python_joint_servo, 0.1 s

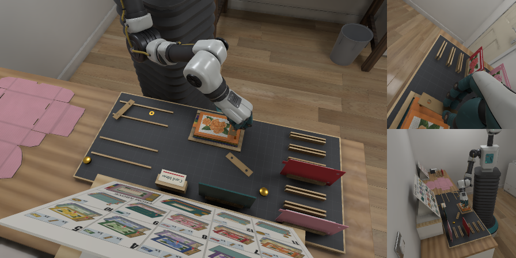R joints 15 11 103 22 -80 -14, 511 -250 101, 2 1 -100, 95 32 2, 6, tips 16 36 124, 23 55 124, 6 59 125, -10 42 58, -22 41 52. Torso joints 428. Base. Camera 696 -639 725, -37 39 -85, 75 66 -3
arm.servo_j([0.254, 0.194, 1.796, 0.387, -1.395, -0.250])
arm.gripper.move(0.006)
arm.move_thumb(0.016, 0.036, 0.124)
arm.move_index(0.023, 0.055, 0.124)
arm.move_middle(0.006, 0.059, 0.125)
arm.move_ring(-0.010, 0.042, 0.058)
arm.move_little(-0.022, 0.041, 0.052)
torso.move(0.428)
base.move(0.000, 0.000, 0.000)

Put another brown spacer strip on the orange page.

arm.servo_j([0.277, 0.174, 1.752, 0.372, -1.376, -0.272])
arm.gripper.move(0.000)
arm.move_thumb(0.016, 0.041, 0.122)
arm.move_middle(0.006, 0.055, 0.123)
arm.move_ring(-0.011, 0.042, 0.058)
arm.move_little(-0.021, 0.040, 0.053)
